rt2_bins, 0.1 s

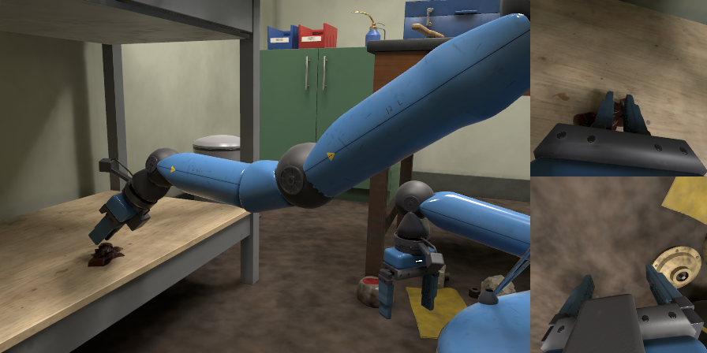R 432 90 157, 0 0 -100, 0 -100 0, 94. L 707 661 288, 48 55 -69, 75 -66 0, 21. Camera -259 666 590, 92 -35 -19, -36 -93 1

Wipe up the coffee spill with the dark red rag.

0 128 128 128 128 128 128 0 128 128 128 128 128 128 190
